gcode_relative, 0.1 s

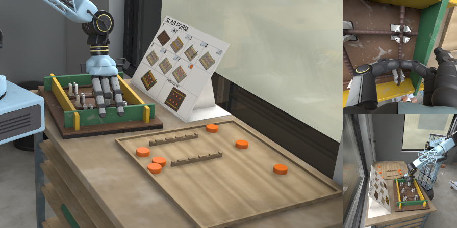R 646 225 845, -12 -25 -96, -41 -87 27, 0, tips 0 -13 156, 30 95 176, 0 10 159, -30 99 175. Camera -492 -1059 1556, 70 60 -39, 67 -74 6

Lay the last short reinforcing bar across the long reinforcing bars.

G91 G1 X-0.7 Y0.3 Z-1.2 A0.0 B0.0 C0.0 S0.0
